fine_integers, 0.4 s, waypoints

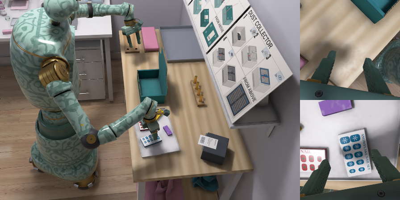R 513 -340 65, 13 4 -99, 31 -95 0, 74. L 488 261 153, 19 -33 -92, -86 -50 0, 50. Base. Camera 323 -1259 1348, 12 66 -74, 99 -13 4
51272,-34012,6517,-30749,-4828,-2098,7399,48835,26119,15338,25180,-14489,4966,4998,0,0,0

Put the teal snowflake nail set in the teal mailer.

50994,-35186,2035,-30777,-4693,-2096,7399,48843,26106,15299,25180,-14490,4962,4998,-9,0,0
